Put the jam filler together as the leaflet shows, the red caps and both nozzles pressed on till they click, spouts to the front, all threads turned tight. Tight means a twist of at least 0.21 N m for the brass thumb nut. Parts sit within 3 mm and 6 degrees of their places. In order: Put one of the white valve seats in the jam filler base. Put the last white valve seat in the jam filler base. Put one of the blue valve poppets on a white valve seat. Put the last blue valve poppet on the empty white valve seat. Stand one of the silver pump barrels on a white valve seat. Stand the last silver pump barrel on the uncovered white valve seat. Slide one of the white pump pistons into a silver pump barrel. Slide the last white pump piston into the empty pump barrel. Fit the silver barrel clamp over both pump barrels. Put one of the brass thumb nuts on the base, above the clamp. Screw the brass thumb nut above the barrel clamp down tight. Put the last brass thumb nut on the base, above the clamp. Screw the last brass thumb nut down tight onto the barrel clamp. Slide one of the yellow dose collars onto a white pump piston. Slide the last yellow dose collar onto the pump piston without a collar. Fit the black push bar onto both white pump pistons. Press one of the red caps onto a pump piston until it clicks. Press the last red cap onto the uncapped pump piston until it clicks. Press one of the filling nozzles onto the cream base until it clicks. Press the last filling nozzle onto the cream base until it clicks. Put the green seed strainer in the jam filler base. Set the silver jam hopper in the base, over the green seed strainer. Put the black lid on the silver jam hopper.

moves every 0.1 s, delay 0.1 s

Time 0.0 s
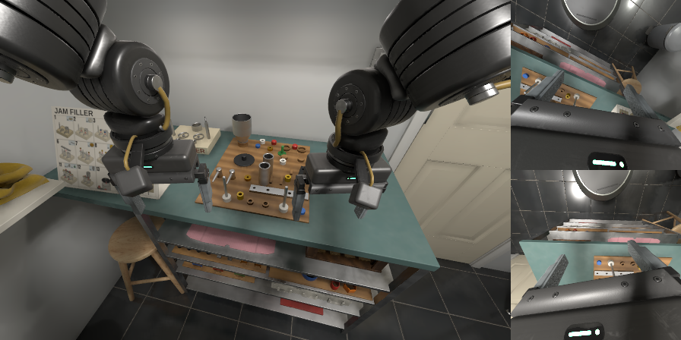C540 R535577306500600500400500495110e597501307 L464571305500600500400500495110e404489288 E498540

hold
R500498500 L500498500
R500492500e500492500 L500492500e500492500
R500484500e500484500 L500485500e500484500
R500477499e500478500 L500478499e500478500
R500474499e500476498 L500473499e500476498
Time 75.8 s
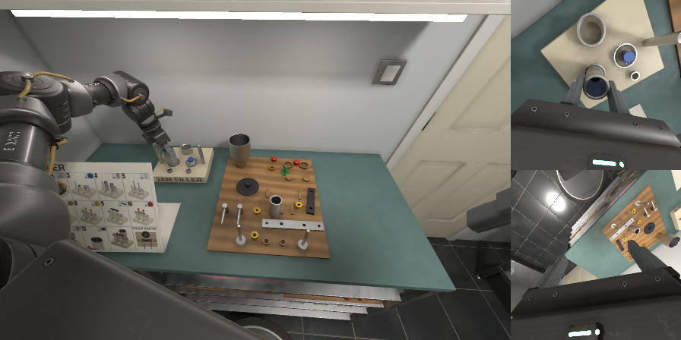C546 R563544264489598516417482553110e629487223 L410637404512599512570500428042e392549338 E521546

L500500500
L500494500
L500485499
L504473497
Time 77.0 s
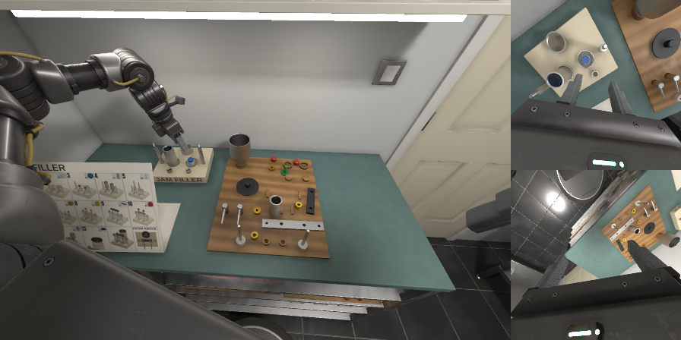C546 R563544264489598516417482553110e629487223 L433619392514598515569501428049e388539334 E521546

L552510473501500497500e513502509
L551511473501500497500
L550511473501501498500
L551512473502501498500
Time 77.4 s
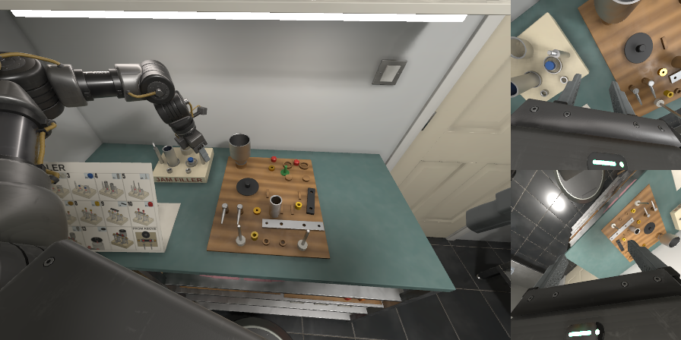C546 R563544264489598516417482553110e629487223 L454623381517597517569501428053e393540337 E521546

L551512473502501498500
L551511473501501498500
L551511473501501498500e539502516
L550511473501501498500
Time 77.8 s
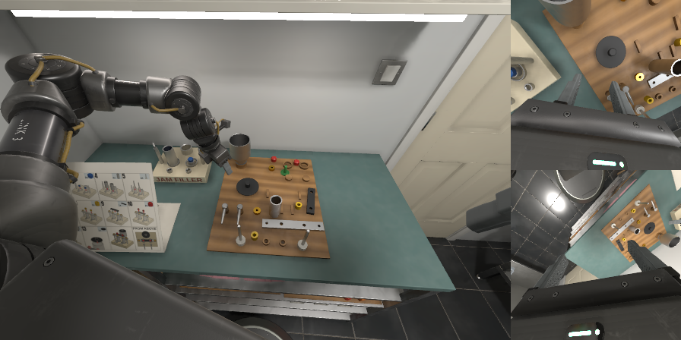C546 R563544264489598516417482553110e629487223 L475628370519596519568501427053e406543344 E521546

L550511473502501498500
L551511474
L551511474501500498500
L548511474501500498500e552506506
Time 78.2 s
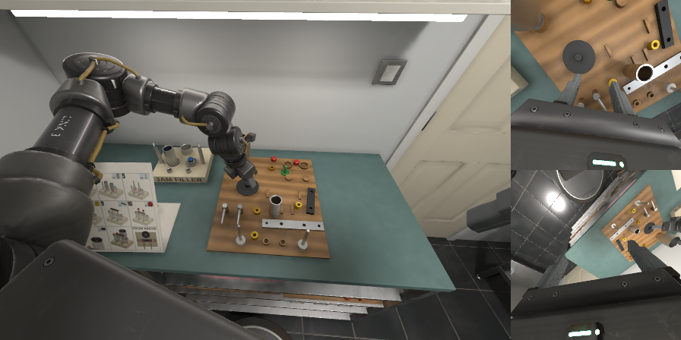C546 R563544264489598516417482553110e629487223 L496632359522595521567501426053e425545350 E521546

L543510476502501498500
L537508480
L528505485501501498500
L516503491
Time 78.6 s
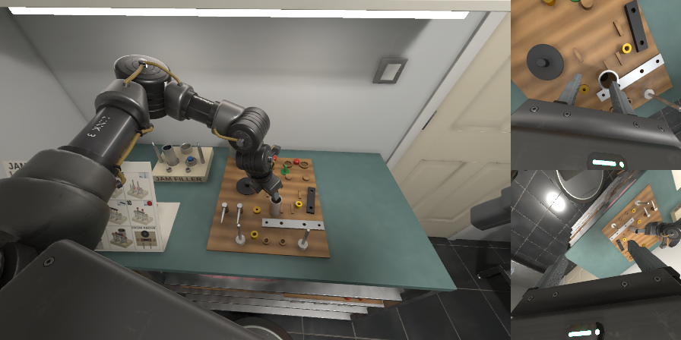C546 R563543264489598516417482553110e628486223 L516636349524594522567501425053e447547352 E521546

hold
hold
L500500500
L500500500
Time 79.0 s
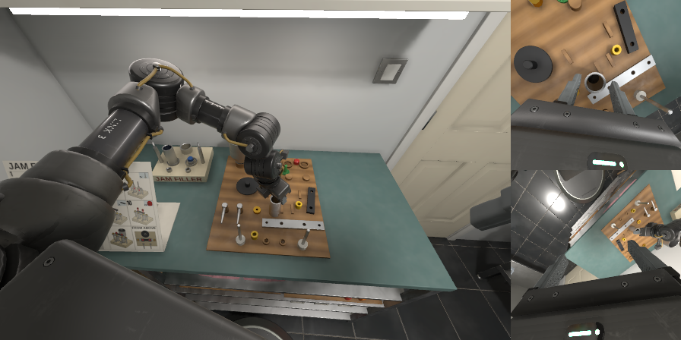C546 R563543264489598516417482553110e629487223 L519636347525594523566500425053e449548351 E521546

L500502500
L500510499
L500518499
L500521499
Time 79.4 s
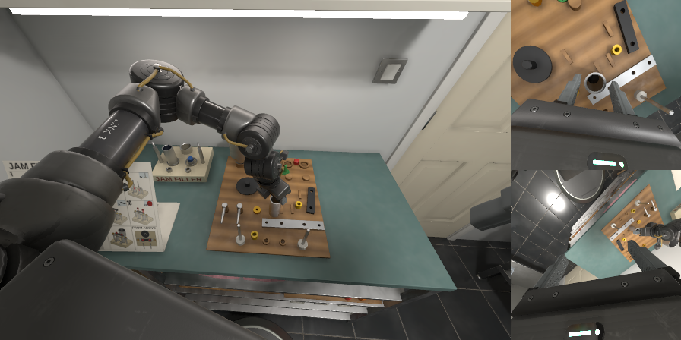C546 R563543264489598516417482553110e629487223 L519638347525594523566500425053e449549352 E521546

L500519500
L499511500
L499504500
hold
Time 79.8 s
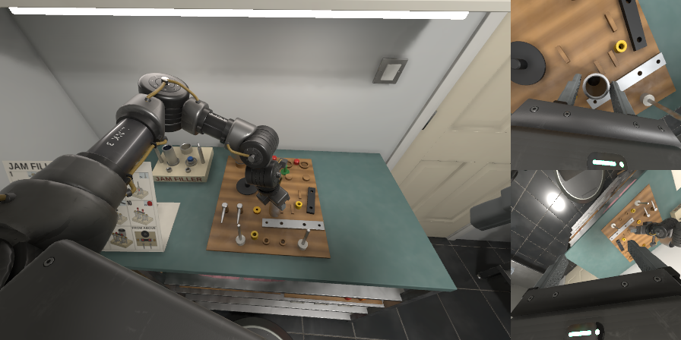C546 R563543264489598516417482553110e629487223 L519645347525594523566500425053e450555351 E521546

L500500500500500500479
hold
hold
hold
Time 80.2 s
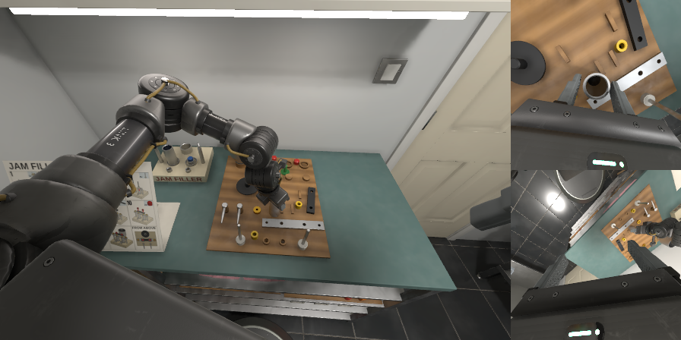C546 R563543264489598516417482553110e629487223 L519645347525594523566500425048e449555352 E521546

hold
hold
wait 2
L500489500
L499479501
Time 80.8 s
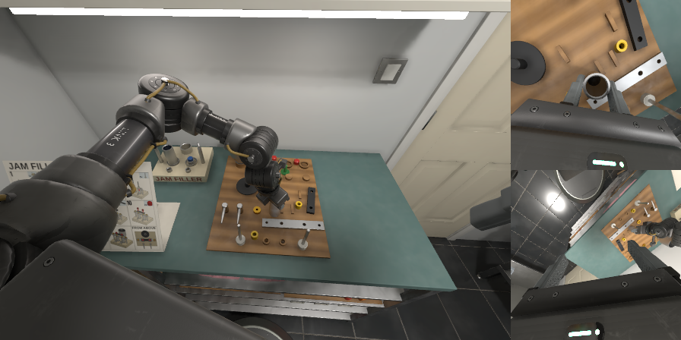C546 R563543264489598516417482553110e629487223 L519645347525594522566500425042e449555352 E521546

L493472510
L484472520500501500500
L471476529500502500500
L460481533500503500500e448487497
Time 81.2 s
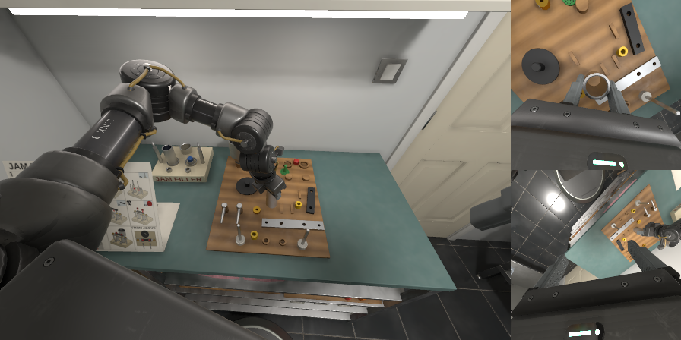C546 R563543264489598516417482553110e628487223 L514635352525594522566500424042e444548352 E521546

L451484530500503500500e441488493
L448484525500503499500e440489489
L446484518500503500500
L445483514501504500500
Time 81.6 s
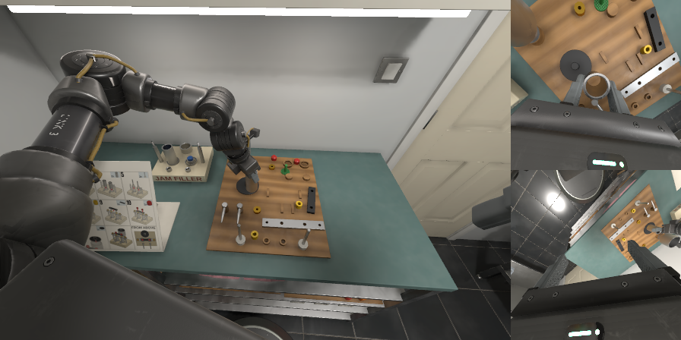C546 R563543263489598516417482553110e629487222 L495628363527594520562499422042e422543349 E521546

L444485512501504500500
L444486511500503500500
L444485512500503500500
L445485513500503500500e457497473
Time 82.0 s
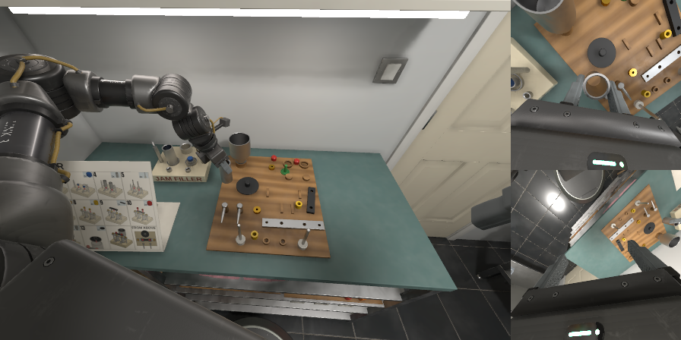C546 R563543264489598516417482553110e629486223 L472622369528594520558500419042e398542340 E521546

L446484516500503501500e463496474
L448485520500503501500e470498477
L450489527500503500500e478501482
L454496533500503500500e488502490
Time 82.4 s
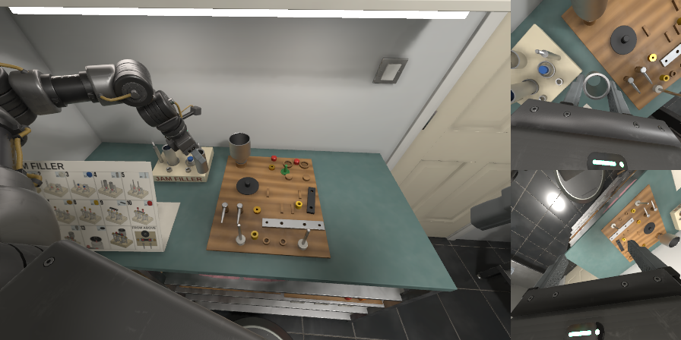C546 R563543264489598516417482553110e629487223 L450617376528594518554500416042e382541330 E521546

L460504541500503500500e499503500
L468510545500503501500e511503510
L477513547501502501500e520503517
L485514542501502501500e524503519
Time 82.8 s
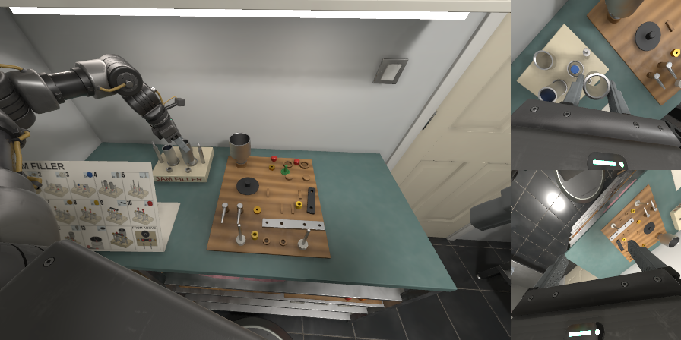C546 R563543264490598516417482553110e629486223 L434619393529594516550499413042e382542329 E521546

L492515529e521505516
L497516515e513507510
L500511505
L500503501
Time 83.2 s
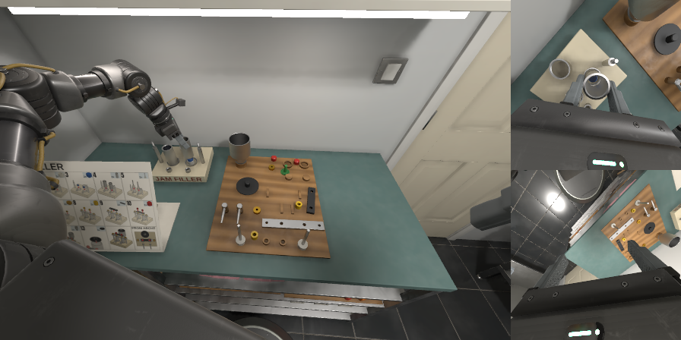C546 R563543263489598516417482553110e629487223 L430626403529594516549500413042e389545335 E521546

hold
hold
hold
hold
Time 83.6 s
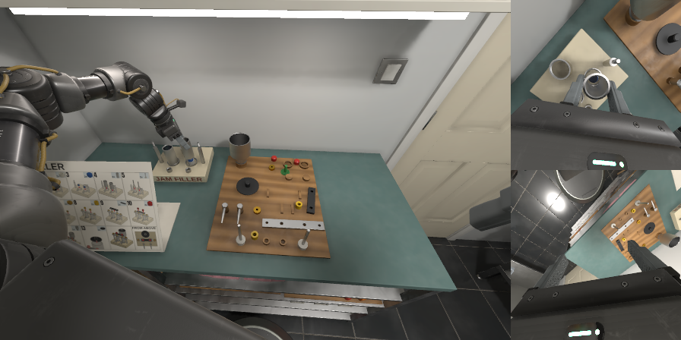C546 R563544264489598516417482553110e629487223 L430627404529594516549500413042e390546335 E521546

hold
L501498499
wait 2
L500498499
hold
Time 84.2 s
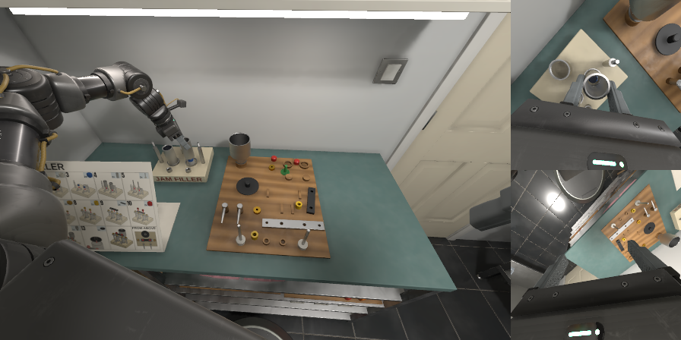C546 R563544264489598516417482553110e629487223 L431627403529594516549500413042e390545335 E521546

hold
L499503500
L499507500501501499500
L500513500
L500516500
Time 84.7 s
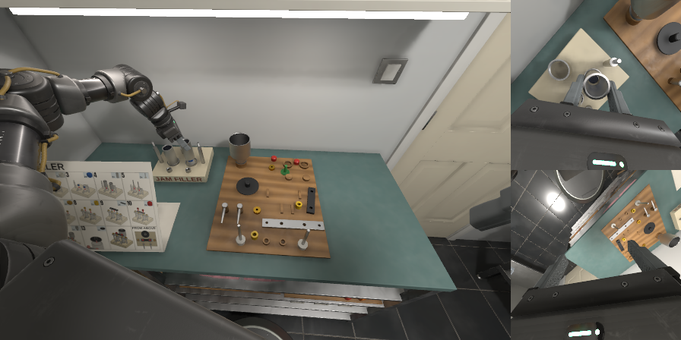C546 R563544264489598516417482553110e629487223 L430629404530594517548500412042e389546335 E521546

L500518500
L500516499
L500509499
hold
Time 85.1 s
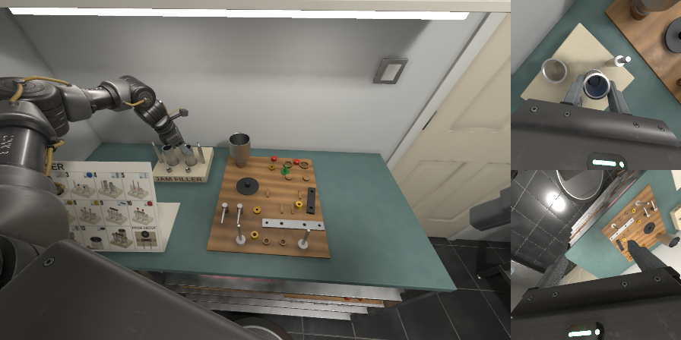C546 R563544263489598516417482553110e629487223 L431636403530594517548500412042e390550336 E521546

hold
L500500500500500500510
L500500500500500500507
hold
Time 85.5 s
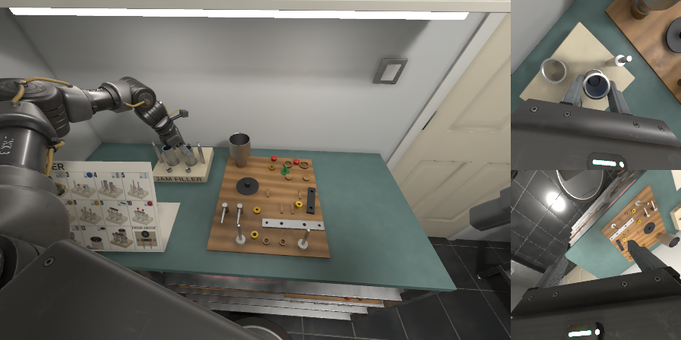C546 R563544264489598516417482553110e629487223 L430636404530594517548500412050e390551336 E521546

hold
L500495499
L500486499
L502474497500501500500
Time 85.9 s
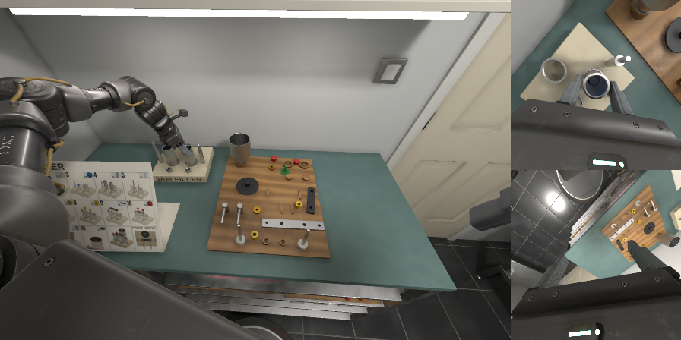C546 R563544264489598516417482553110e629487223 L430635404530594517548500412049e390550336 E521546

L506464492500503499500
L513461482500506498500
L521464471501510497500
L527471462502514496500
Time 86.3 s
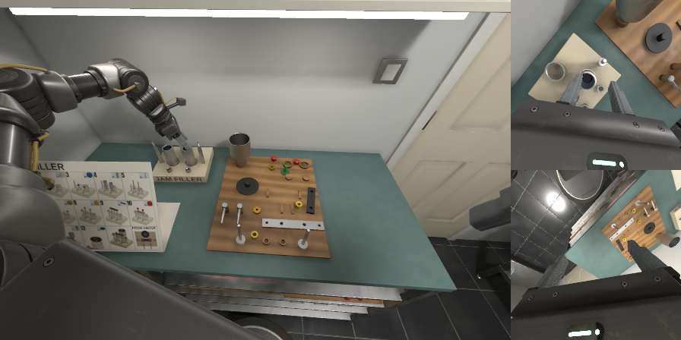C546 R563544264489598516417482553110e629487223 L435619397533593515541500409049e385543332 E521546

L530480456502517495500
L533487453501518495500e485497487
L534492452500518494500e489499490
L534496452500518494500e493501493
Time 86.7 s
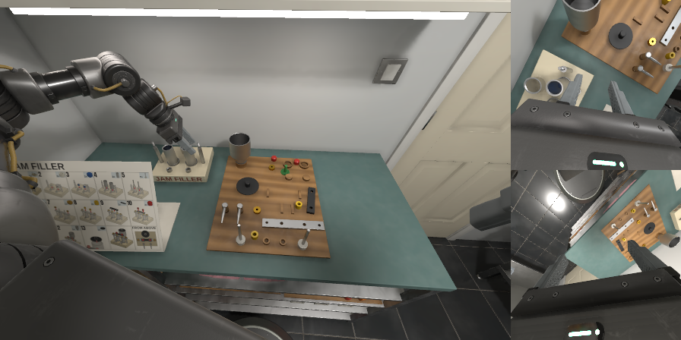C546 R563543264489598516417482553110e629486223 L447613381541591510521501402049e380542327 E521546

L535499451500518494500
L534500451499518494500
L534501450499518494500
L533501450499518494500
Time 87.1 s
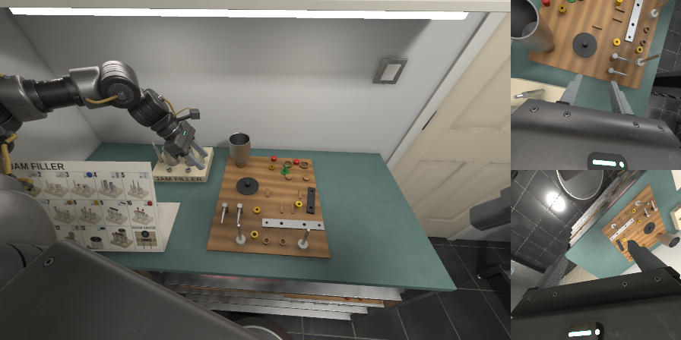C546 R563543264489598516417482553110e629487223 L461612361549587499497500400049e377543325 E521546

L533502450498518494500
L534503451498518494500e508500509
L533506451498518494500
L533509450498518494500
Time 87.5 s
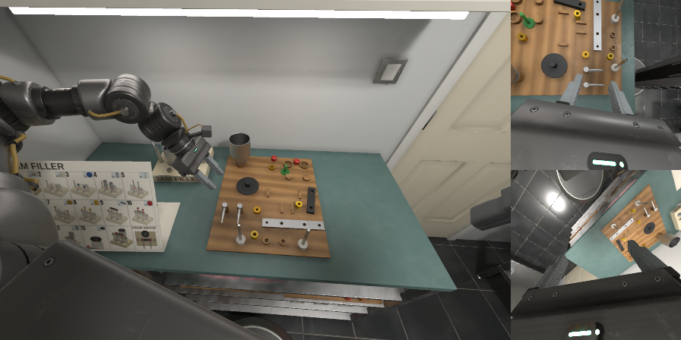C546 R563543264489598516417482553110e629486223 L474613341554583485472501404049e379544327 E521546

L532513451497517494500
L529518456497516495500
L524524463497514496500
L516526475498509497500
